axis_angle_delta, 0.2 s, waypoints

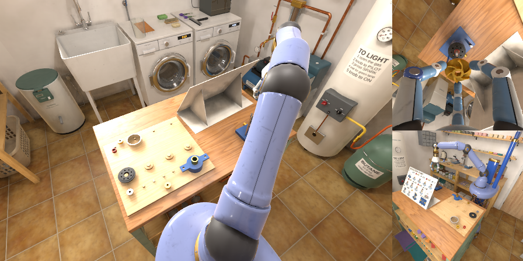R 431 -449 246, 1 1 -100, 95 31 1, 51, tips 0 -33 147, 30 17 146, -29 17 146. Base. Head -29 49. Camera 9 113 753, 58 -32 -75, -48 -88 0

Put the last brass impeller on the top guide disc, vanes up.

position: 0.1 0.0 0.0; rotation: -0.98 0.18 -0.08 0.4; gripper: 3.6; thumb: 0.0 0.6 -0.2; index: -0.9 -0.4 -0.3; middle: 0.7 -0.5 -0.2
base: 0.0 0.0 0.0
